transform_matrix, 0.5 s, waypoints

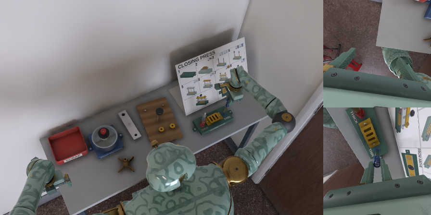R 463 -503 150, 0 0 -100, 100 -10 0, 18. L 335 399 231, 0 0 -100, 0 -100 0, 110. Base. Camera -220 235 1559, 47 -25 -85, -42 -91 3
right matrix: 0.099 0.995 0.003 0.463 0.995 -0.099 0.000 -0.503 0.000 0.003 -1.000 0.150; gripper: 0.018
left matrix: 1.000 0.000 0.005 0.335 0.000 -1.000 0.003 0.399 0.005 -0.003 -1.000 0.231; gripper: 0.110
base: 0.000 0.000 0.000

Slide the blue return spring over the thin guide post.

right matrix: 0.099 0.995 -0.004 0.463 0.995 -0.099 -0.009 -0.504 -0.009 -0.004 -1.000 0.074; gripper: 0.015
left matrix: 1.000 0.000 0.004 0.335 0.000 -1.000 0.002 0.399 0.004 -0.002 -1.000 0.231
